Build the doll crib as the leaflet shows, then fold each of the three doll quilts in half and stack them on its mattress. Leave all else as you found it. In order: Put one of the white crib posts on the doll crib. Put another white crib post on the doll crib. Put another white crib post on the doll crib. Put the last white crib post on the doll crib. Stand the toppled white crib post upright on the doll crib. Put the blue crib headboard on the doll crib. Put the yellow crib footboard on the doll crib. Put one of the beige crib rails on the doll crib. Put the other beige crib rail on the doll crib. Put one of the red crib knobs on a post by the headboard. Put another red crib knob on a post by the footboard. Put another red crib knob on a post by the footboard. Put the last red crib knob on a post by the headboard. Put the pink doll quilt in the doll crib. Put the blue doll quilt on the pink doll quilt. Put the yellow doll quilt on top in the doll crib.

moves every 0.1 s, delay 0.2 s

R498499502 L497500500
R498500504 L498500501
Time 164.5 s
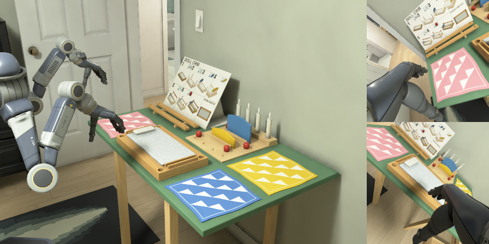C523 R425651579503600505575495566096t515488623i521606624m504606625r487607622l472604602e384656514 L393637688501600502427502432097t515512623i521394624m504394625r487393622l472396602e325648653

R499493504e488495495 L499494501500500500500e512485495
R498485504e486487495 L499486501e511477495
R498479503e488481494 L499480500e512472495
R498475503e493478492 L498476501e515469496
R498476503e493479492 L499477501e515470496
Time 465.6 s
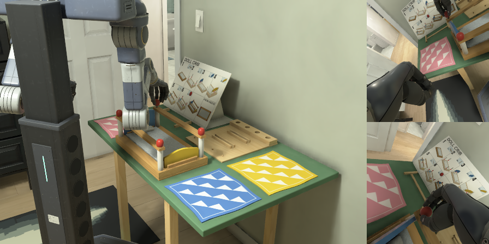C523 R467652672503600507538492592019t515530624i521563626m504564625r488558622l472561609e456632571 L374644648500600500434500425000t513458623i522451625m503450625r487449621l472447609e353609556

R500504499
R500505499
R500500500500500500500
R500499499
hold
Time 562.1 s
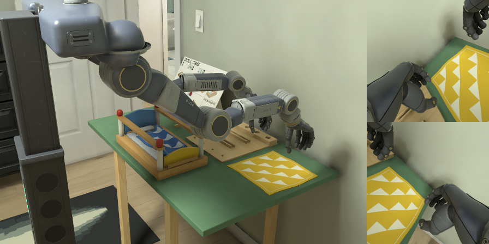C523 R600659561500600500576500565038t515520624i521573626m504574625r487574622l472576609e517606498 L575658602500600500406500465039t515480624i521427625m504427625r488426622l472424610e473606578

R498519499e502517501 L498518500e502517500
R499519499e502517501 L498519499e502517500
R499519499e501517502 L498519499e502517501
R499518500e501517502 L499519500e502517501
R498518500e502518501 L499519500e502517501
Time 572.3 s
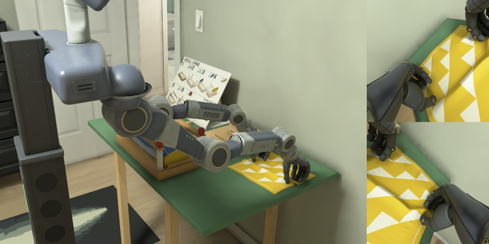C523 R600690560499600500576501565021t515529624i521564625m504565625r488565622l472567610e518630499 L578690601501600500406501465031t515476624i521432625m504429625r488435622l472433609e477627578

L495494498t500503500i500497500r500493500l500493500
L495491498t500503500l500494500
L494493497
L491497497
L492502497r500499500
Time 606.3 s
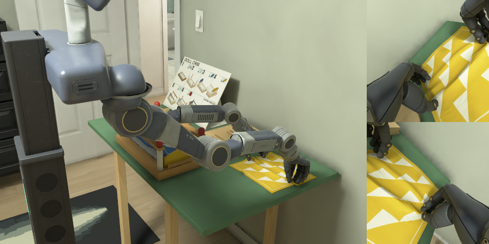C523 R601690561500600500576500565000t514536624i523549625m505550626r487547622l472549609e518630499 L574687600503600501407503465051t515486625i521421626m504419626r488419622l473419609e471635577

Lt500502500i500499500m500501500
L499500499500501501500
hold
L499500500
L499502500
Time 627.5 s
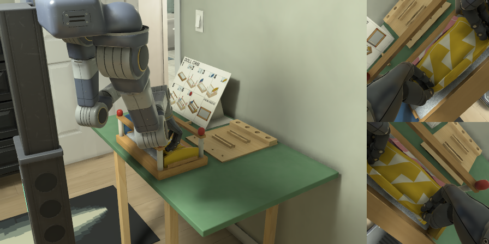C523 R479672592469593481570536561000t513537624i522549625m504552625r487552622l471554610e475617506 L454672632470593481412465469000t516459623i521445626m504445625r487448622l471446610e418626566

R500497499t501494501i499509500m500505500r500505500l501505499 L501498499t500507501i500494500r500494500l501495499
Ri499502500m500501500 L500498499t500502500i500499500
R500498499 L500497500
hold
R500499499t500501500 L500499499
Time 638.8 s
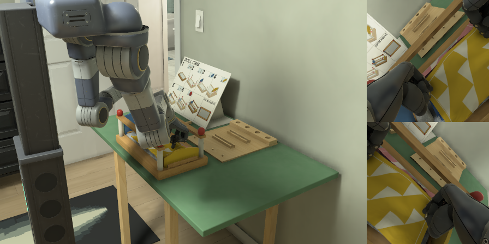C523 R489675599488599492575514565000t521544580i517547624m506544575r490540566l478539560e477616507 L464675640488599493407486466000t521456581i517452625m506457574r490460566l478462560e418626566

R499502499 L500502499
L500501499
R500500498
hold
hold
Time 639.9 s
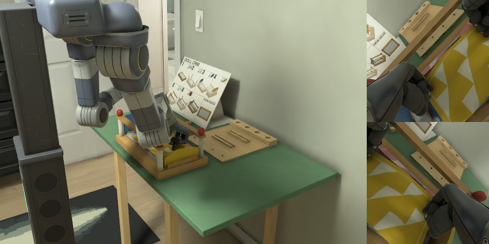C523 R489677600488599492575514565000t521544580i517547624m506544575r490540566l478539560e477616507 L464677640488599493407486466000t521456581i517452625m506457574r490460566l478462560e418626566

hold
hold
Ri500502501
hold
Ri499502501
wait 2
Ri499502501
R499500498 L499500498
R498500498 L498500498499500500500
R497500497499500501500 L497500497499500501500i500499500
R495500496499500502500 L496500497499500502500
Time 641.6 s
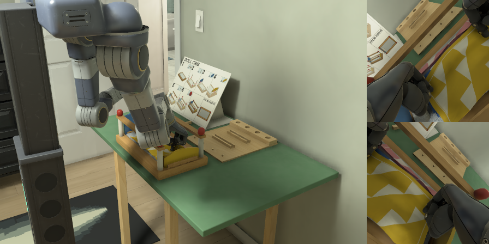C523 R487677598484598490574518565000t521544581i517549625m506544575r490540566l478539560e476616507 L461677639485598490408482466000t521456581i518454624m506457574r490460566l478462560e418626566

R497500497499500502500 L497499497499500501500
R498500497
Ri500499500
Li499500500
hold
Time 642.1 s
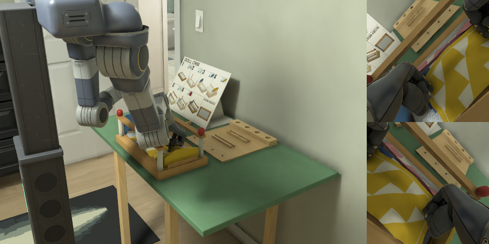C523 R485677597481598488573522564000t521544581i517548625m506544575r490540566l478539560e476616506 L460677638482597488408478466000t521456581i518452625m506457574r490460566l478462560e418626566

hold
R499498499 L499500499
hold
R500498499
L500500499
Li500499500
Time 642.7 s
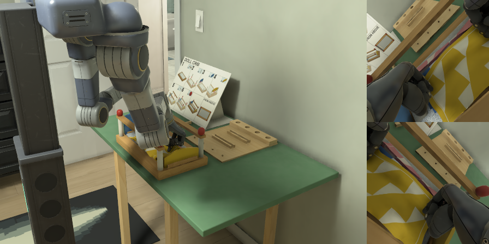C523 R485677597481597488573522564000t521544581i517548624m506544575r490540566l478539560e476616506 L459677638482598488408478466000t521456581i517452624m506457574r490460566l478462560e418626566

hold
hold
R499499499 L499500498500500501500
R498499498499500501500 Li499497501
R497500497499500502500 L500499499499500501500
R496500497499500502500 L500499499499500502500i499497501
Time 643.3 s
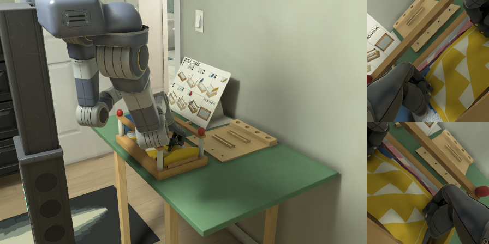C523 R485677597481597488573522564000t521544581i517548624m506544575r490540566l478539560e476616506 L459678638481597488409478466000t521456581i518454624m506457574r490460566l478462560e418626566

R496500497499500502500 L500500499499500502500i499497501
R496499497499500502500 L500500499499500502500
R497499497499500501500
R498500497 L500500499499500501500
hold
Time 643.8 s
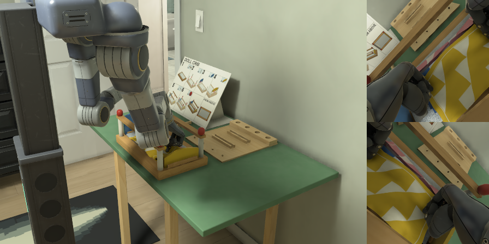C523 R483677596477596486573526564000t521544581i517548624m506544575r490540566l478539560e476616506 L459677638478596486409474467000t521456581i517452624m506457574r490460566l478462560e419626568

R499499499
hold
hold
R500500499
R500501499 Li499497501
hold
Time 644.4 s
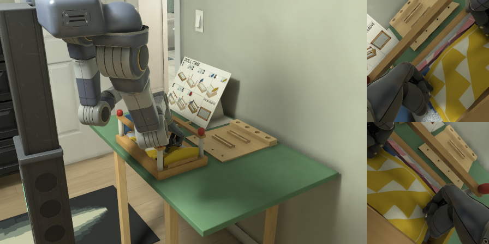C523 R482677595477596485572527563000t521544581i517548624m506544575r490540566l478539560e476616506 L460677638477596485410473467000t521456581i517452624m506457574r490460566l478462560e420626568

hold
R499500499
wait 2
R501500499 L500499499501500500500
R502500500i500501500 L500499499501500499500
R503500501501500499500 L499500499501500498500
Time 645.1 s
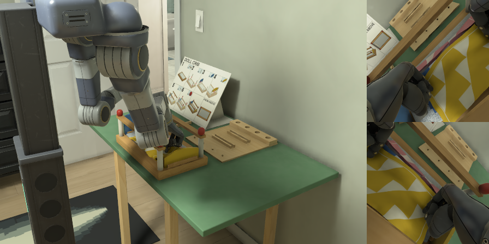C523 R482677595477596485572527564000t521544581i517548624m506544575r490540566l478539560e476616506 L460677638477596485410473467000t521456581i517452625m506457574r490460566l478462560e420626568

R503499501502500498500 L499500499502500498500
R503499501502500497500i500499500 L499499498502500498500
R504499501502500497500i500499500 L499500498502500498500
R504500502i500501500 L499500499501500497500
R504500502501500498500i500503501 L499500499501500497500
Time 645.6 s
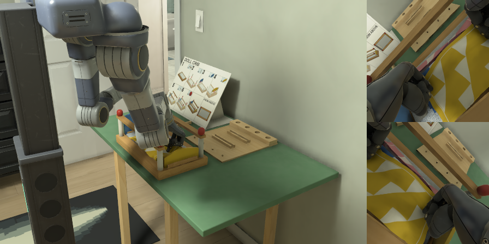C523 R484677596481597487573523564000t521544581i517547624m506544575r490540566l478539560e476616506 L459677637480597487409477466000t521456581i517451625m506457574r490460566l478462560e418626567

R504499502502500497500 L499500499502500498500
R504499501i499503501 L499499499502500498500
R503500500501500498500
R502500500 L500500499501500499500
R501500500i500501500 Li500499500
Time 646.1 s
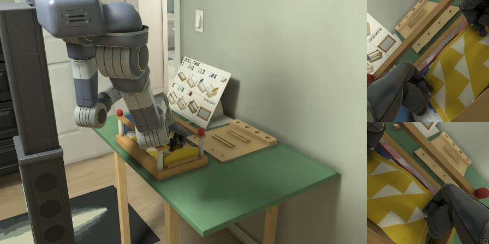C523 R487677598484598490574519565000t521544581i517548625m506544575r490540566l478539560e476616507 L459677637485598490408482466000t521456581i517451625m506457574r490460566l478462560e417626565

Ri500500499
Ri500498499
Ri501496499 Li499500500
Ri500498500 Li500501500
L499497498
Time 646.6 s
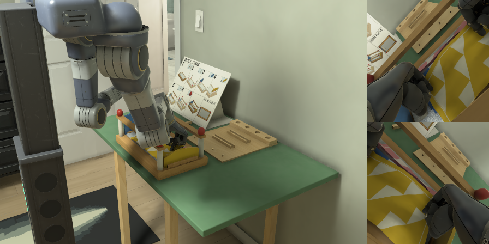C523 R487677598485598490574518565000t521544581i517547623m506544575r490540566l478539560e476616507 L460677638485598491408483466000t521456581i517452624m506457574r490460566l478462560e417626564

Ri500502501 L499494499i500499500
Ri500503501 L501491500501500499500
L502489500501500498500i500499500
Ri499502501 L503490501501500497500
L505492503502500496500
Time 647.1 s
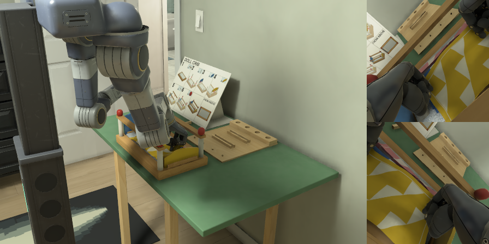C523 R487677598485598490574518565000t521544581i518546624m506544575r490540566l478539560e476616507 L460675638486599491407484466000t521456581i517452624m506457574r490460566l478462560e417626564

L507494504504500495500
L509496505504500495500
L510498505504500495500
Ri499502501 L511499506503500495500
L508503504502500496500
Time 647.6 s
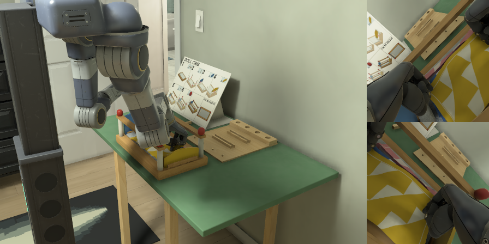C523 R487677598485598490574518565000t521544581i517547624m506544575r490540566l478539560e476616507 L464672640494600496407493465000t521456581i517452624m506457574r490460566l478462560e417626564

L506506503502500496500
L503508501502500497500
L501507500
L500504499501500499500
L500501499
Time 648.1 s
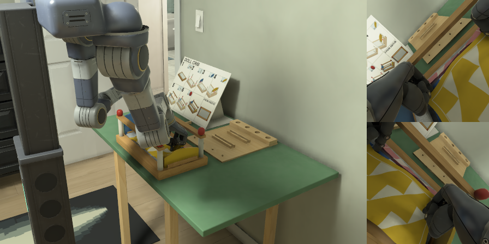C523 R487677598485598490574518565000t521544581i517547624m506544575r490540566l478539560e476616507 L468675643501600500406501465000t521456581i517452624m506457574r490460566l478462560e417626564

hold
hold
L500499499501500500500
L501499500501500499500
Ri499503501 L502499500501500498500
L502499501502500497500
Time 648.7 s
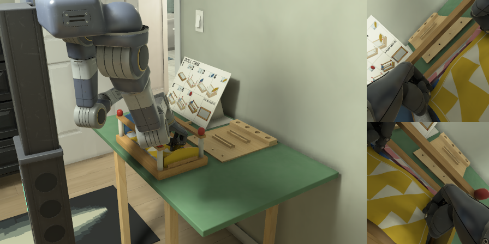C523 R487677598485598490574518565000t521544581i517547624m506544575r490540566l478539560e476616507 L468675643502600501406502465000t521456581i517452624m506457574r490460566l478462560e417626564

L502499501502500497500
L502499500502500497500
L502499500502500497500
L502499501502500497500
L502499501502500498500
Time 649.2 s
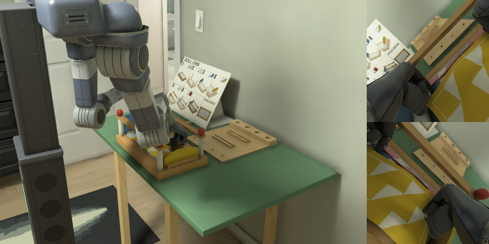C523 R487677598485598490574518565000t521544581i517548625m506544575r490540566l478539560e476616507 L470675644507600504407508465000t521456581i517452624m506457574r490460566l478462560e416626563

Ri500501500
L501499499501500499500
hold
Ri499500500
Ri500499500
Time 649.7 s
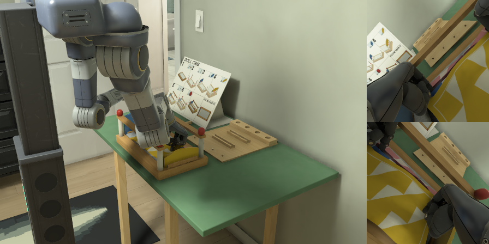C523 R487677598485598490574518565000t521544581i517548624m506544575r490540566l478539560e476616507 L471675645510599507407512465000t521456581i517452624m506457574r490460566l478462560e416626563

R499499498 L499498499
R499495498501500499500i500501500 L499495498499500500500
R500491499502500498500 L498490497499500501500
R500485499502500497500i500501500 L496485497499500502500
R499481499502500496500 L494483495499500502500
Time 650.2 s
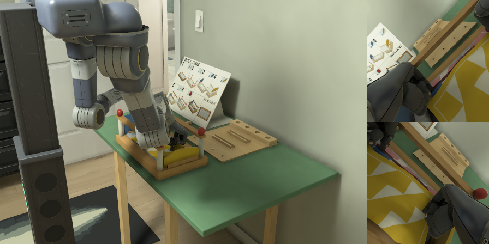C523 R487676598486599491574517565000t521544581i517548624m506544575r490540566l478539560e476616506 L471674644510599506407512465000t521456581i517452624m506457574r490460566l478462560e416626563

R499480499503500496500i500499500 L492482495499500502500
R499481498504500495500 L491483493498500503500
R500481498504500493500 L490483492498500503500
R500482499504500493500 L490484492499500502500
R499485499504500494500 L491488492499500502500
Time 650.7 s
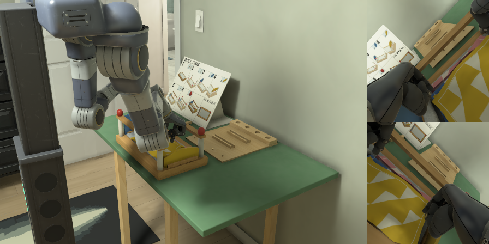C523 R487666598495600497575506565000t521544581i517548625m506544575r490540566l478539560e476618504 L467665642506600503407506465000t521456581i517452624m506457574r490460566l478462560e415626562

R499489499503500496500 L492492493
R500494499502500498500
L499498499
hold
hold
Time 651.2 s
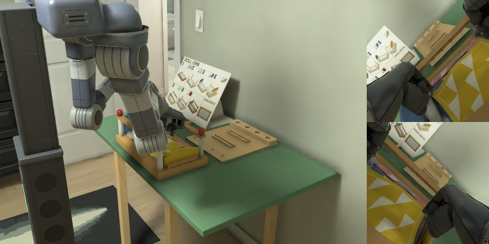C523 R488660598503600502575497566000t521544581i517548624m506544575r490540566l478539560e475619501 L463660639503600502406504465000t521456581i517452624m506457574r490460566l478462560e414626560

Li500502500
Lt500500508i499494502m500500504r500500501
Lt498508529i499474505m500499520r500501513l501501505
Lt496533542i501458503m498478541r499492537l500499526
Lt495551532i503454498m498445544r498456552l497475545
Lt497545513i505468495m499447527r498439540l493440536
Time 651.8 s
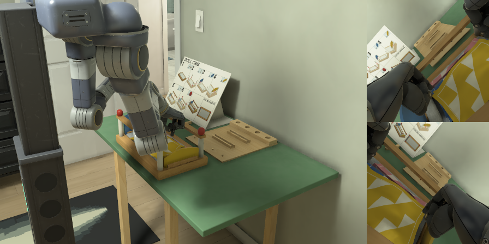C523 R488661598503600502576497565000t521544581i517548624m506544575r490540566l478539560e475619501 L463660639503600502406504465000t520456592i516443627m506458582r490461570l478462561e415626560

Lt499527500m500463508r499450515l494439514
Li502494498m500483500r500473500l499464497
Lr500488498l501488495
Ri500501500 Ll500494497
Rt500500508i499509503m500500504r500500501
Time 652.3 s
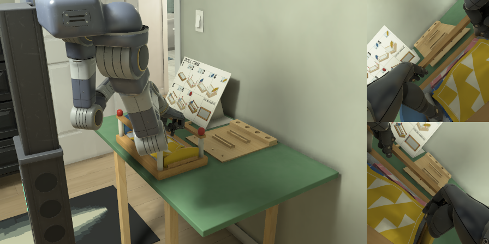C523 R488661598503600502576497565000t521544581i517548624m506544575r490540566l478539560e475619501 L463660639503600502406504465097t516511623i521399626m504397626r488399623l472401605e415626560

Rt498491529i499528505m499502520r500498513l501498505
Rt496467542i501543503m498523541r499507537l500501526
Rt495449532i504544497m498554543r497544553l497525546
Rt497456513m499552527r498561540l493555539
Rt498474500i503517496m500538508r499550515l493560515
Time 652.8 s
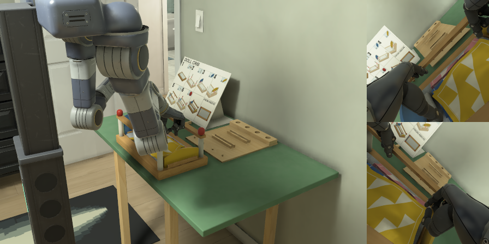C523 R488661598503600502576497565012t519535611i516576629m505548599r490538583l479536570e475619501 L463660639503600502406504465097t516512623i521398625m504394626r488393622l472395602e415626560

Rt499489498m500517500r500523500l498539495
Rr500513498l501514495
Rl501507496
hold
hold
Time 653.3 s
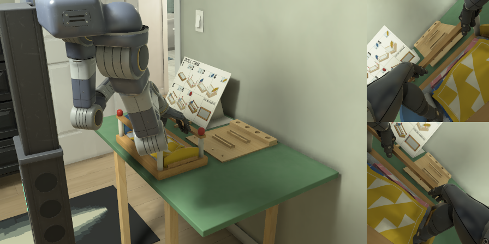C523 R488661598503600502576497565096t515488623i521606624m504606626r488602622l472601604e475619501 L463660639503600502406504465097t516512623i521397625m504394626r488393622l472395602e415626560

hold
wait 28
R500500499500500499500t500503501i500497501m500497500r500497500l500496502 Lt499492502i500503501m500503500r500503500l500503502
R501501500501501498500t500511501i500489501m500488500r500488500l500489505 Lt499483502i500511501m500511500r500511500l501509505
R501503500502501497500t500511501i500489501l500489505 L500500498t500484501i500511500m500511500r500511500
R501504500502500496500t500513500i500488500m500488500r500489500l500488502 Lt500489500i500509499m500511500r500510499l501509504
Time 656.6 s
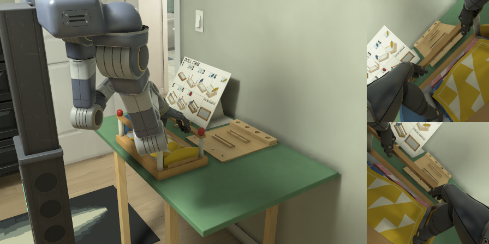C523 R488661598503600502576496565096t515488623i521605624m504606625r488606622l473600605e475619501 L463660639503600502406504465097t515510623i521397625m504395626r488394622l472396602e415626560

R501504501503499496500t500511500i500489500m500488500r500489500l500488501 Lt500491499i500508499m500511499r500511500l500509503
R502504501502499497500t500512500i500488500m500488500r500489500l500489500 L500500498t500488500i500512500m500511500r500512500l500509502
R502504500502500497500t500513500i500489500m500488500r500489500l500490500 Lt500487500i500512500m500512500r500512500l500513501
R502504501t500511500i500489500m500488500r500488500l500497500 L500500499t500490500i500512500m500512500r500512500l500513500
R502504501502500498500t500510500i500489500m500489500r500488500l500497500 L500500499t500498500i500505500m500510500r500506500l500505500
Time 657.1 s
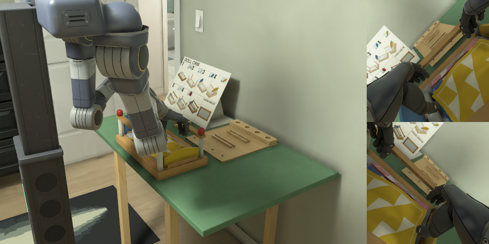C523 R489663600509599505575489565062t515508624i521585626m504585625r488586622l473579610e475619501 L463661639503600502406504465060t515489624i521415625m504414625r488413622l473412609e414626560

R503503501502500497500t500508500i500495500m500494500r500495500 Lt500498500i500505500m500505500r500505500l500504500
R502505500501500498500t500503500i500496500m500496500r500496500 Lt500499500i500502500m500500499r500504500
R502504501502500498500t500499500m500499500 L500500498t501491498i500506499m500501499
R502504501502500498500t501504499i500495499m500497499 L501500499t500498500i500502500m500501500
R502505500501500498500t500502500i500499500m500499500 L501500499500500499500t500492498i500504499m500504500
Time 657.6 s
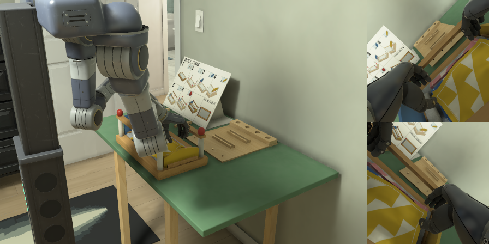C523 R491666601514599508575484565035t515522624i521572626m504571626r488573622l473573610e475620500 L463661639503600502406504465039t515480625i521427625m504426625r488426622l472424609e414626560

R502504501501500498500 Lt500503501i500498501m500501501
R502504501501500498500m500501500
R502505500 L500500499t500505501
R502505500501500499500 Li500499500
R502505500501500499500
